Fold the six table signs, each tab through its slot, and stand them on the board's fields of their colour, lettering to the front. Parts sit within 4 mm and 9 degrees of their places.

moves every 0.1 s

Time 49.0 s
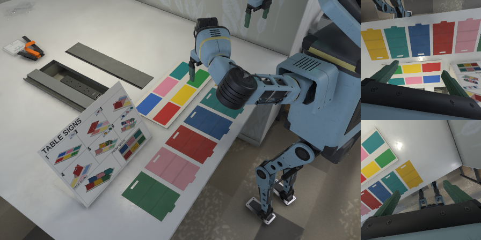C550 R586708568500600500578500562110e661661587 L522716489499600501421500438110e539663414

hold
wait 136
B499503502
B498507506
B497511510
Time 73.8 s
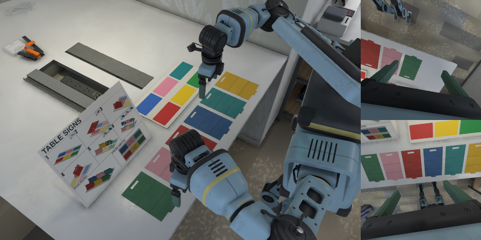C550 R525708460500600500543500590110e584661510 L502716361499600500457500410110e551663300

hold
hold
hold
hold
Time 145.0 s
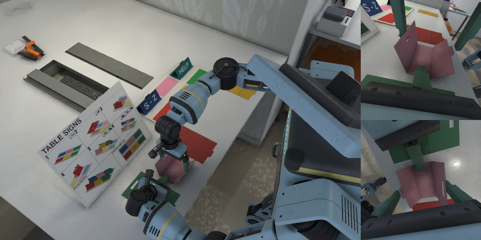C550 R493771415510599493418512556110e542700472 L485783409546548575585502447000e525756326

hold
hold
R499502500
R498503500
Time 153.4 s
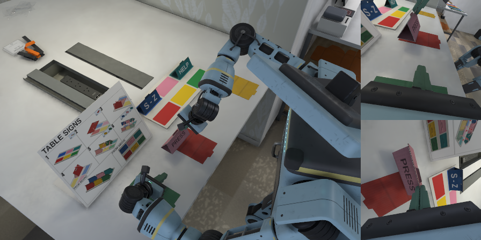C550 R500761456458586529429450549001e557680498 L484775407549550571582500443000e522752326

R501502553e530500533 L513501520
R501500554e532500531 L513500520500499500500
R502501554e532501529 L514501520
R502501554e532501525 L513500519
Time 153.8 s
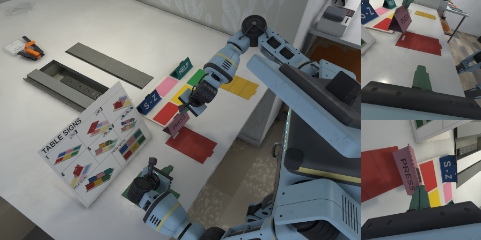C550 R501761479459586529429450549001e571680512 L490776416548550572583500444000e524755329

R501500554e532502522 L513500520
R501498553500499501500e533508522 L513498521
R502502553500499500500e532514520 L514501520
R502503554 L514501520
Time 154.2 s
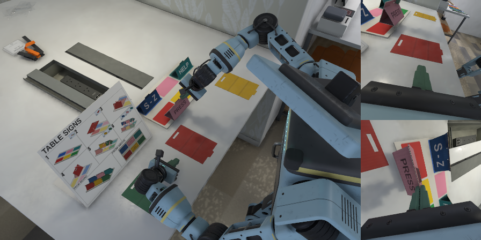C550 R501761502458586528428449548001e585684521 L496775424548550572583500444000e526756333

R501497554 L512497520
R503502553 L513502519500499500500
R502501553 L513501519
R501500552500499500500e514502505 L513499519
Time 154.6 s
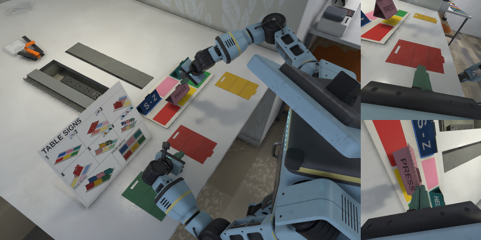C550 R502761525458586528428449548001e595687525 L501775433548550572583501445000e529757338

R501500544e509500503 L511499517
R501499533 L508500513
R500500518 L504500507
hold
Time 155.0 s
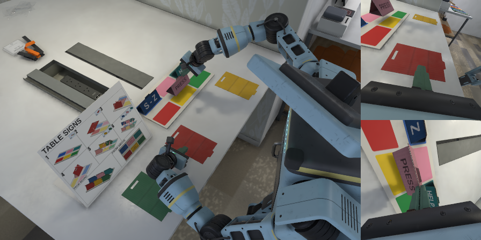C550 R502761538458586528428449548001e598687526 L504775438548550572583501445000e530758341

L500500499
R500500499
hold
hold
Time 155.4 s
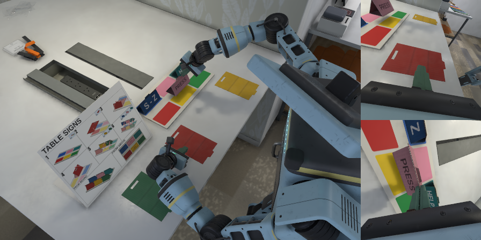C550 R502761537458586528428449547001e598687526 L504775437548550572583501445000e530758341

R501500500
R501499500
hold
hold
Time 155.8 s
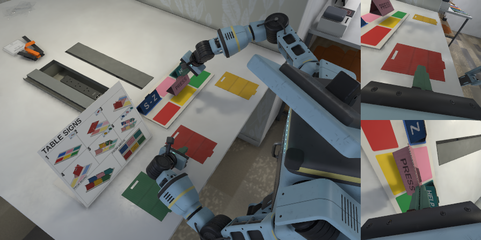C550 R502761537457586528428449547001e598687526 L504775437548550572583501445000e530758341

hold
hold
hold
R488500507
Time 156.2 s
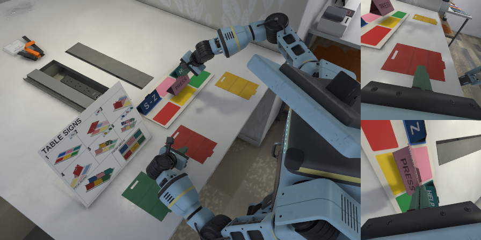C550 R502761538458586528428449548001e598687527 L504775437548550572583501445000e530758341

R476501514500499500500
R466507519
R465512520
R474518515500499500500
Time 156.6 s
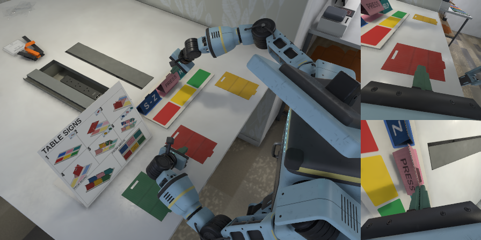C550 R488764546458586527427450547001e585691522 L504775437548550572583500445000e530758341

R486521509
R494518504
R498513501500500501533e495504497
R500507500
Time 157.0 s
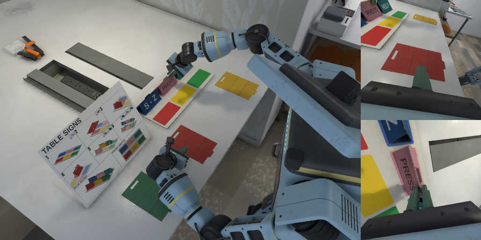C550 R486771547457586527427449547016e580695519 L504775437548550572583501445000e530758341

hold
hold
hold
hold
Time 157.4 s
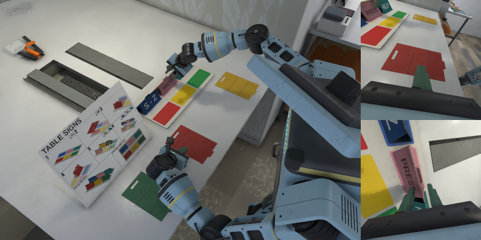C550 R486772547457586527427449546034e580695519 L504775437548550572583501445000e530758341

hold
hold
hold
hold
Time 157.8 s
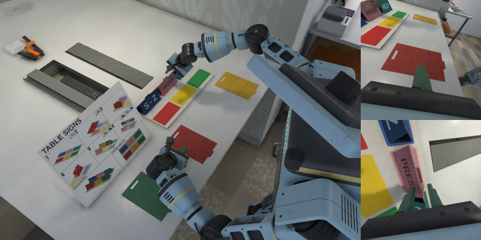C550 R486772547457586527427449546034e580695519 L504775437548550572583501445000e530758341

hold
hold
hold
hold
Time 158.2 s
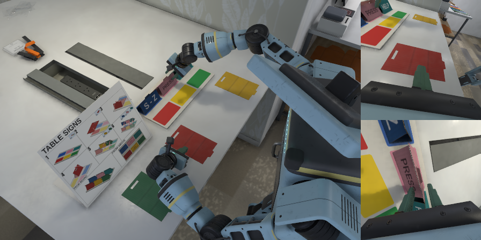C550 R486772547457586527427449546034e580695519 L504775437548550572583501445000e530758341

hold
hold
hold
hold
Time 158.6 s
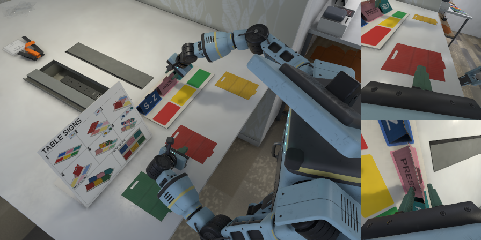C550 R486772547457586527427449546034e580695519 L504775437548550572583501445000e530758341

hold
hold
hold
hold
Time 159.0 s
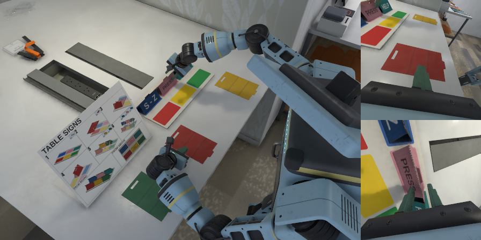C550 R486772547457586527427449546034e580695519 L504775437548550572583501445000e530758341

hold
hold
hold
hold
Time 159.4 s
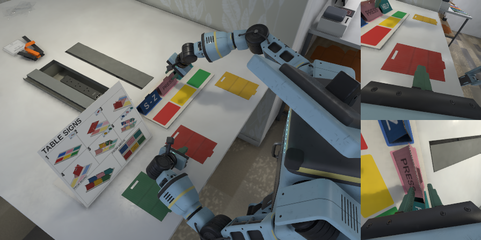C550 R486772547457586527427449546034e580695519 L504775437548550572583501445000e530758341

hold
hold
hold
hold
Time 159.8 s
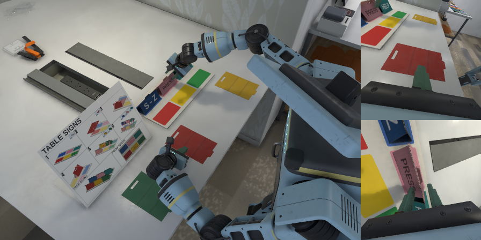C550 R486772547457586527427449546034e580695519 L504775437548550572583501445000e530758341

hold
hold
hold
hold
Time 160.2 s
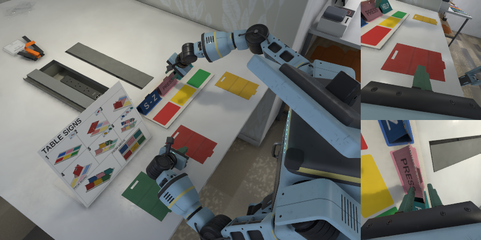C550 R486772547457586527427449546034e580695519 L504775437548550572583501445000e530758341

hold
hold
hold
hold
